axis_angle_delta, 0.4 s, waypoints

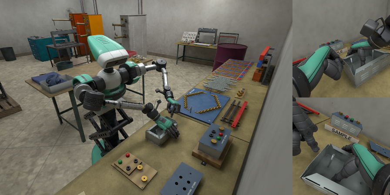R 589 56 22, 12 30 -95, 99 6 15, 96, tips 15 -14 122, 21 106 124, 4 106 125, -13 107 122, -28 103 103. L 546 135 84, 31 -58 -76, -87 14 -46, 0, tips 21 -44 80, 18 -48 125, 6 -44 75, -10 -40 66, -22 -39 60. Base. Camera 1019 -651 721, -59 65 -48, 75 66 -1

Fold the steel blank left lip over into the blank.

right position: 0.2 0.0 -1.5; rotation: -0.12 -0.98 -0.17 2.4; gripper: 8.9; thumb: -0.2 0.8 0.1; index: 0.0 0.0 0.0; middle: 0.0 0.0 0.0; little: 0.0 0.1 0.0
left position: 0.3 -1.1 -0.9; rotation: 0.79 0.29 -0.54 0.5; thumb: 0.1 0.0 0.0; index: -0.1 -0.1 0.0; middle: 0.0 0.0 0.0; ring: 0.0 0.0 0.0; little: 0.0 0.0 0.0
base: 0.0 0.0 0.0
